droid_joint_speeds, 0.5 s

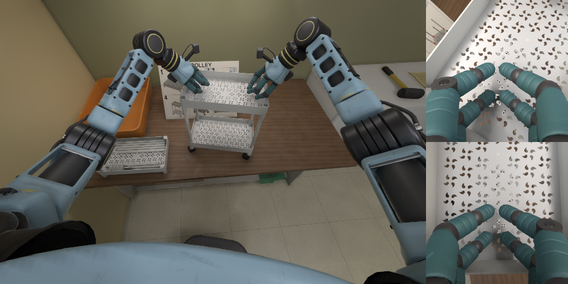R joints 74 11 -48 42 78 -90 24, 623 -71 352, 1 50 -86, 100 0 1, 4, tips 19 -10 131, 19 10 131, -19 11 132, -19 -13 132. L joints 53 22 -28 74 64 -83 53, 629 122 352, 32 -56 -77, -87 -49 -1, 4, tips 19 10 131, 19 -10 131, -19 -9 131, -19 11 131. Torso joints 800. Base. Head 8 56. Camera 115 8 749, 56 8 -83, 14 -99 0

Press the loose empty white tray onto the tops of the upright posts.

[-0.03, 0.04, 0.01, 0.11, 0.00, -0.01, 0.05, 0.96, 0.000, 0.000, 0.000, 0.000, 0.000, 0.000, 0.000, 0.000, 0.000, 0.000, 0.008, 0.000, 0.03, 0.02, 0.03, 0.09, 0.01, -0.07, 0.06, 0.96, 0.000, 0.000, 0.000, 0.000, 0.000, 0.000, 0.000, -0.003, 0.001, 0.000, -0.001, 0.003, 0.001, 0.000, 0.000, 0.000, 0.00, 0.00]
